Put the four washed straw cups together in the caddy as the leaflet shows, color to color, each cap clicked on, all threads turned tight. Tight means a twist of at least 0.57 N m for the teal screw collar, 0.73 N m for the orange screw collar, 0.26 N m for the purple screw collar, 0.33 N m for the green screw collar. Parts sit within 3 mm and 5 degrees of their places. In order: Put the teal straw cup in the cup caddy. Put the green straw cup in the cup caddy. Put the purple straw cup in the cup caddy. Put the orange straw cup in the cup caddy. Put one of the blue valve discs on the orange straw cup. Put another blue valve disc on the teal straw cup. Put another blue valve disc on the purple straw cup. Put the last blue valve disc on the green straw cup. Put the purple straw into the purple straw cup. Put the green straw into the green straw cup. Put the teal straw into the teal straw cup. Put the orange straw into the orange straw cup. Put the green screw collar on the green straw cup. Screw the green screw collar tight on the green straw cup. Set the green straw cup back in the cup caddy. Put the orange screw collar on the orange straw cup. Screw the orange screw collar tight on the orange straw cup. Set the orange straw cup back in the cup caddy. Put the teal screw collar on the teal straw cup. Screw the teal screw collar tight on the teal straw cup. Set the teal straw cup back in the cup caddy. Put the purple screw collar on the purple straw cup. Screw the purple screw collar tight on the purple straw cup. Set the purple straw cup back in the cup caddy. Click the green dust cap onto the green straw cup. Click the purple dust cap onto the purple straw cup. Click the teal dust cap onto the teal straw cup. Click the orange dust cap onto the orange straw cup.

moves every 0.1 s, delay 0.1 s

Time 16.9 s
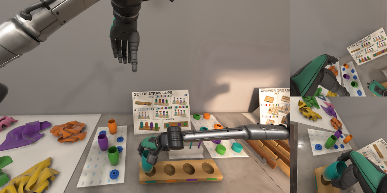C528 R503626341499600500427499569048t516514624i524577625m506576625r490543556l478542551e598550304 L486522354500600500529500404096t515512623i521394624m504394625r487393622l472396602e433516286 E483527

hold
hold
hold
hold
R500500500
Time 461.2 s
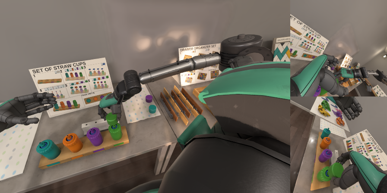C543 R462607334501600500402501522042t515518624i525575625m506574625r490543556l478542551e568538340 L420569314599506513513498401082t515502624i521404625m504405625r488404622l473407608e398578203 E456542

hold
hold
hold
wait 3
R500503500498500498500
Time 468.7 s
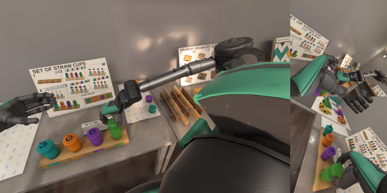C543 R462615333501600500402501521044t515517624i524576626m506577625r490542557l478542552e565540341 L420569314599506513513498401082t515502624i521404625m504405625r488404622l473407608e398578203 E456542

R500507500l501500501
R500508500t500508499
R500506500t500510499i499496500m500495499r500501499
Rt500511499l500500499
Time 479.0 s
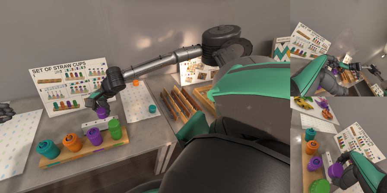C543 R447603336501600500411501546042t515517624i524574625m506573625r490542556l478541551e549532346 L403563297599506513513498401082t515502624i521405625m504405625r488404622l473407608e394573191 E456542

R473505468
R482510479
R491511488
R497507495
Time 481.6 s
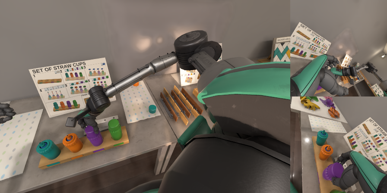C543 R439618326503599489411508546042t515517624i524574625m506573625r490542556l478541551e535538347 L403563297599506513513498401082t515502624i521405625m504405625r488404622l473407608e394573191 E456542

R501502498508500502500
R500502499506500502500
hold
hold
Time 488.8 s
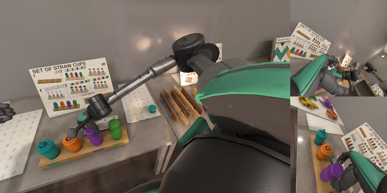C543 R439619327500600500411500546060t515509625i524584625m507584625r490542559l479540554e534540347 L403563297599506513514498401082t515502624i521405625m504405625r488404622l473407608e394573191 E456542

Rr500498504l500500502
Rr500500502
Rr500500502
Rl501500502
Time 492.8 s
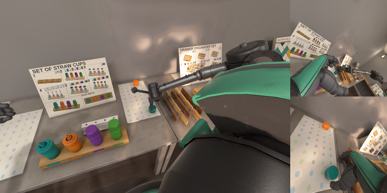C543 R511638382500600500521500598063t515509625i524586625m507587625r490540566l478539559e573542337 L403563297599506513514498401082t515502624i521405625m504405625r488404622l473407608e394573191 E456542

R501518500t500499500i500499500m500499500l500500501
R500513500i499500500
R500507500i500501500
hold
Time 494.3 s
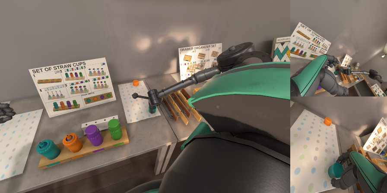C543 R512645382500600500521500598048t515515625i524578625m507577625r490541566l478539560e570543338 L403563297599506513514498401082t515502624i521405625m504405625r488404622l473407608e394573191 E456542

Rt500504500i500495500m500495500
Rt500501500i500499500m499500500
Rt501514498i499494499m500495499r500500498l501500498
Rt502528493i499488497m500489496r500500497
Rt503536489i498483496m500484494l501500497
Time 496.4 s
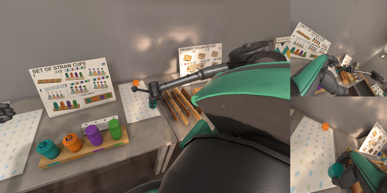C543 R512634382500600500521500598042t515518624i524575625m506575625r490542556l478541551e576541335 L403563297599506513514498401082t515502624i521405625m504405625r488404622l473407608e394573191 E456542

hold
B502500504
B508499517
B516499535
B524499550
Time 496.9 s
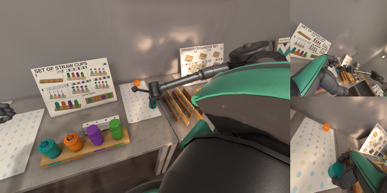C543 R511634382500600501521500598042t515518624i524575625m506575625r490542556l478541551e572541338 L402563297599506513513498401082t515502624i521405625m504405625r488404622l473407608e393573191 E456542

B529499559
B530499562
B528499559
B523499549
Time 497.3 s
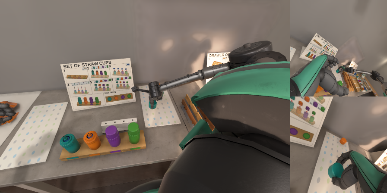C543 R512634381500600500521500598042t515518624i524575625m506575625r490542556l478541551e573541337 L403563297599506513514497401082t515502624i521405625m504405625r488404622l473407608e394573189 E456542

B516499534
B507500517
hold
hold
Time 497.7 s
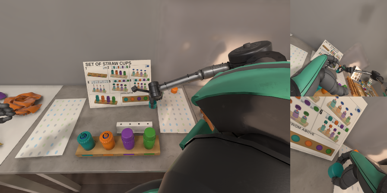C543 R512634382501600500521500598042t515518624i524575625m506575625r490542556l478541551e577541334 L403563297599506513514498401082t515502624i521405625m504405625r488404622l473407608e395573190 E456542

hold
hold
hold
hold
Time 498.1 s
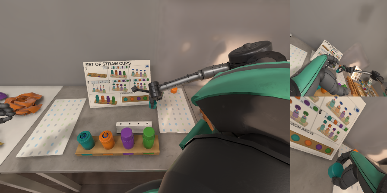C543 R512634382500600500521500598042t515518624i524575625m506575625r490542556l478541551e576541335 L402563297599506513514498401082t515502624i521405625m504405625r488404622l473407608e393573191 E456542

hold
hold
R495497495500499500500 L497498496
R488494491500497500500 L493497493
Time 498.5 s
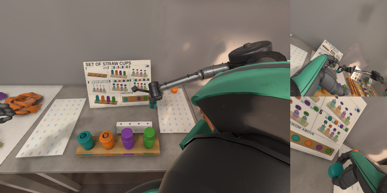C543 R512634382500600500521500598042t515518624i524575625m506575625r490542556l478541551e576541335 L402563297599506513513498401082t515502624i521405625m504405625r488404622l473407608e394573191 E456542

R480490485500495500500 L487496488
R472486480500493500500 L482496484
R465483474500491500500 L481495482
R462481470500490500500 L482494482
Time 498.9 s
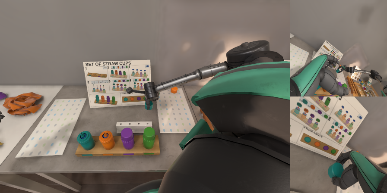C543 R504630376500600500514500599042t515518624i524575625m506575625r490542556l478541551e574541336 L397562292599506514514498401082t515502624i521405625m504405625r488404622l473407608e393572188 E456542

R460481469499489500500 L486495486
R460481470499489500500e476497511 L491496491
R460482470500489500500e472495512 L496498496
R459482469500489500500e470495512
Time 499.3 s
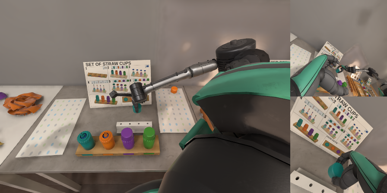C543 R484621361500600500496500600042t515518624i524575625m506575625r490542556l478541551e563540342 L391560286599506514514498401082t515502624i521405625m504405625r488404622l473407608e393570186 E456542

R459483468499489500500t502535489m500482495r500501499l500501499e469495511
R459482469499490500500
R459483469500490500500
R459485469499489500500
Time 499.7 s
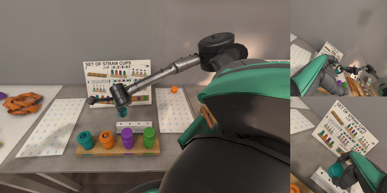C543 R466613347501600500480500598042t514518624i524575625m507575625r490543556l478542551e547538346 L391559286599506513514498401082t515502624i521405625m504405625r488404622l473407608e393570186 E456542

R459485469499489501500e461494503
R459485469500489501500e460493501 L500500500
R459487468500489500500e458496498
R459490468499489500500e460499496
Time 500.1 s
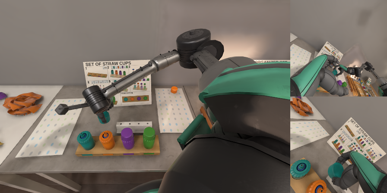C543 R448607334501600500464500593042t514518624i524575625m507575625r490543555l478542551e529536346 L391559286599506513514498401082t515502624i521405625m504405625r488404622l473407608e393570186 E456542

R462494471499490501500e463498494
R468500476500491501500
R479505484500494501500 L500499500
R489509491500497500500
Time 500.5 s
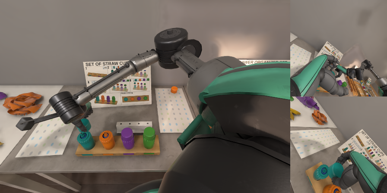C543 R433605322501600500451501587042t514518624i524575625m507575625r490543555l478542551e515536344 L391559286599506513513498401082t515502624i521405625m504405625r488404622l473407608e393570186 E456542

R496506497
R499502499
hold
hold
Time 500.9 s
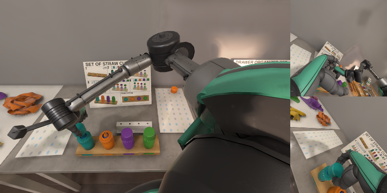C543 R431607321501600500450501586042t514518624i524575625m507575625r490543555l478542551e514537343 L391559286599506513514498401082t515502624i521405625m504405625r488404622l473407608e393570186 E456542

hold
Rt504535489m499482494
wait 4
L499500500
hold
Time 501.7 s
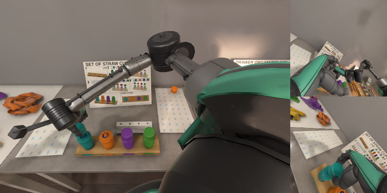C543 R431607321501600500450501586042t515518624i524575625m506575625r490543555l478542551e514537343 L391559286599506513514498401082t515502624i521405625m504405625r488404622l473407608e393570186 E456542

hold
hold
R500503502498500501500
R500507504496500502500
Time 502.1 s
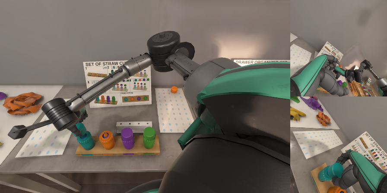C543 R431608321500600498450501586042t515518624i524575625m506575625r490543555l478542551e514538343 L391560286599506513514498401082t515502624i521405625m504405625r488404622l473407608e393570186 E456542

R501511505494500503500
R501513505491500503500
R501514505490500503500
R501512504491500503500
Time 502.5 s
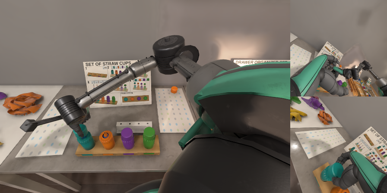C543 R431613323496599487449510586042t515518624i524575625m506575625r490543555l478542551e520541345 L391559286599506513514498401082t515502624i521405625m504405625r488404622l473407608e393570186 E456542

R501509502495500502500
R501507501
R500504498
R499501497t505535489i497480495
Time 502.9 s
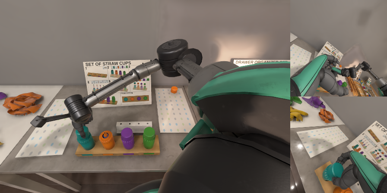C543 R431617323494598482449513585042t515518624i524575625m506575625r490543555l478542551e522543345 L391560286599506513514498401082t515502624i521405625m504405625r488404622l473407608e393570186 E456542

R499500497
R499500497501500500500e495497499
R499501496504500499500
R499501496508500498500
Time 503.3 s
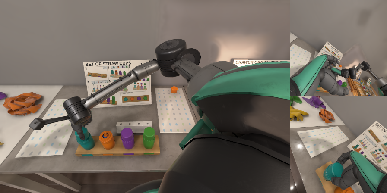C543 R430617322494598484449511585042t517518624i523575625m506574625r490543555l478542551e520543345 L391560286599506513514498401082t515502624i521405625m504405625r488404622l473407608e393570186 E456542

R500502496510500497500
R499502497510500497500
R499502498508500497500t501535489
R500502500505500498500
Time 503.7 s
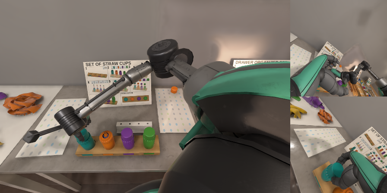C543 R430618321499600499450501586042t517518624i523575625m506574625r490543555l478542551e513543343 L391560286599506513514498401082t515502624i521405625m504405625r488404622l473407608e393570187 E456542

R501501500503500499500
R501501500501500500500
hold
hold
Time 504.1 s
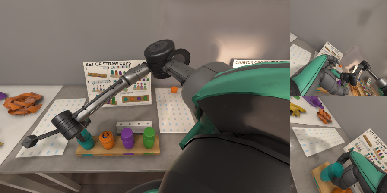C543 R430618321500600501450499586042t516518624i523575625m506574625r490543555l478542551e512543342 L391560286599506513514498401082t515502624i521405625m504405625r488404622l473407608e393570187 E456542

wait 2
R500503500
R500505500
R500507500
R500510500
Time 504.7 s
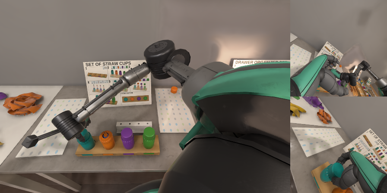C543 R430619321499600501450499586042t515517624i523575625m506574625r490543555l478542551e512544342 L390560286599506513514498401082t515502624i521405625m504405625r488404622l473407608e392570187 E456542

R501512501
R501513501t503536489i499482496
R501515500
R501516500
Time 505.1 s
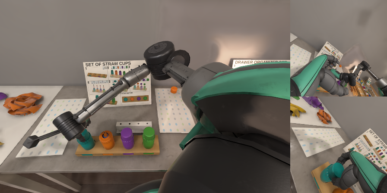C543 R430620322499600502450498586042t514517624i523574625m506573624r490543555l478542551e511544343 L390559286599506513514498401082t515502624i521405625m504405625r488404622l473407608e392570187 E456542

R501515500
hold
hold
R501507500e499499500
R501501500t503528493i499487498m500488497
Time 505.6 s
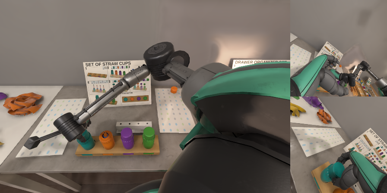C543 R430620322499600502450498586042t514517624i524574625m506573624r490543555l478542551e511544343 L390559286599506513514498401082t515502624i521405625m504405625r488404622l473407608e392570187 E456542

R500500500t501510499i500495499m500496499
R500500500t500499500i499500500m500500499
R501498499t500499500i499501500m500501500
R501496499t500499500i500502500m500502500
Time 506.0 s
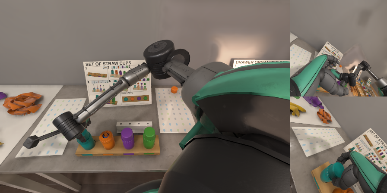C543 R430620321500600501450499586044t514515624i524574625m506574624r490543555l478542551e512543342 L391559286599506513514498401082t515502624i521405625m504405625r488404622l473407608e393570186 E456542

Rt500499500i500502500m500502500
Rt500496499i500505500m500505500r500499502l500499501
Rt501497500m500505501l501497503
Rt501499500i500502500m500503501r500500505l500499504
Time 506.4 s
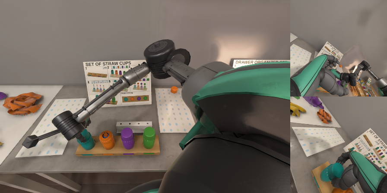C543 R430619321500600501450499586050t514513624i523578625m506577624r490542556l478542551e512543342 L391559286599506513514498401082t515502624i521405625m504405625r488404622l473407608e393570186 E456542

Rt501502500r500499504l501498504
Rr500499507l501499505
Rl500500503
Rr500499504l500501503
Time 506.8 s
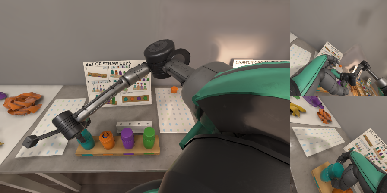C543 R430619321500600501450499586052t515513624i523580625m506580625r490541563l479539557e512543342 L391559286599506513514498401082t515502624i521405625m504405625r488404622l473407608e393570186 E456542

Rt500503500i500498500m500498500r500500502l500500502
R500499500t500504500m500499500
Rt501515499i500493500m500494499r500500499l501500499
Rt500503500i500497500m500497500r500500501l501500501
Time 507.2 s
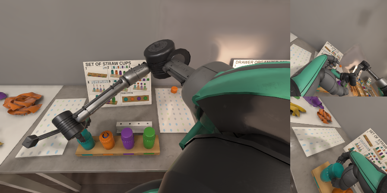C543 R430619321500600501450499586048t515516624i523578625m506579625r490540566l478539559e512543342 L391559286599506513514498401082t515502624i521405625m504405625r488404622l473407608e393570186 E456542

Rt501509499i500495499m500496499r500500499l500500499
Rt501517497i499491499m500492498r500500497l500500497
Rt501519496i499491499r500500497l501500497
Rt501518497i499490499m500492499r500500497l501501497
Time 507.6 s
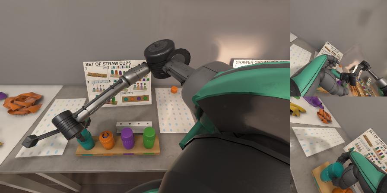C543 R430619321500600501450499586044t515518624i524577625m506577625r490540565l479539558e512543342 L391559286599506513514498401082t515502624i521405625m504405625r488404622l473407608e393570186 E456542

Rt501515498i499491499r500500497l501501498
R500497500t501512498i499492499m500493499l500500498
R500495500t501510498i499494499m500495499r500500497l500500498
R501493501t501508499i500496499m500497499l500500498
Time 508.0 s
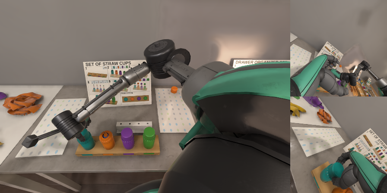C543 R430618321500600501450499586043t515518624i524576625m506576625r490540561l479540555e512543342 L391559286599506513514498401082t515502624i521405625m504405625r488404622l473407608e393570186 E456542

R501492501t501506500i500497500m500498500r500501498
R500494500t500505500l500501499
Rr499502499l500501500
R500499500t500505499m500498499r499501500l500500501
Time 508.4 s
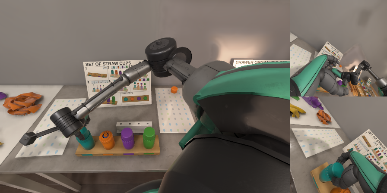C543 R431616321500600501450499586045t515517625i524577626m506577626r490541558l479541552e513542343 L391559286599506513514498401082t515502624i521405625m504405625r488404622l473407608e393570186 E456542

Rt500504499i500498499m500499499r500500501
Rt500503500i500498500r500500502l500499502
Rt500504500r500500502
Rt501509499i499495500m500497500r500500501
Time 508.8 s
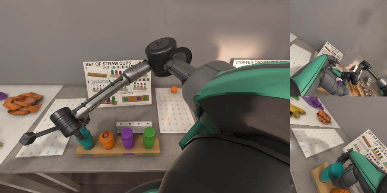C543 R431615321500600501450499586046t515516625i524577625m506577625r490541560l478540554e513542343 L391560286599506513514498401082t515502624i521405625m504405625r488404622l473407608e393570186 E456542

Rt501510498i499495499m500496499r500501498l501501499
R500500500t501508499l501501498
R500503500t501506499m500497499
R500507500m500497500
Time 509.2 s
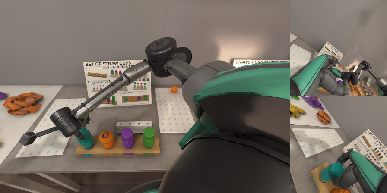C543 R430616322500600501450499586044t515517624i524577625m506576625r490542559l479541553e513542343 L391560286599506513514498401082t515502624i521405625m504405625r488404622l473407608e393570186 E456542

R500508500t500507499
R501506499t500508499
hold
hold
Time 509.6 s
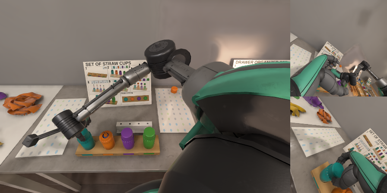C543 R430619322500600501450499586044t515517624i524576625m506576625r490542558l479541553e512543342 L391560286599506513514498401082t515502624i521405625m504405625r488404622l473407608e393570186 E456542

Ri500496500
Rt500507500
R500501500t500505500i500497500m500498500
Rt500502500i500499500m500499500
Rt500500499i500501500m500501500
Rt500499500i500502500m500502500
Rt500498500i500502500m500502500
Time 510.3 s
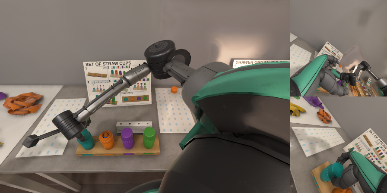C543 R431619321500600501450499586046t515516624i524577626m506577625r490542558l479541553e512544342 L391560286599506513514498401082t515502624i521405625m504405625r488404622l473407608e393570187 E456542

Rt500498500i500503500m500503500
Rt500495500i500506500m500506500r500500501l500500501
Rt500494500m500506500r500499504l500498503
Rr500499505l501498503
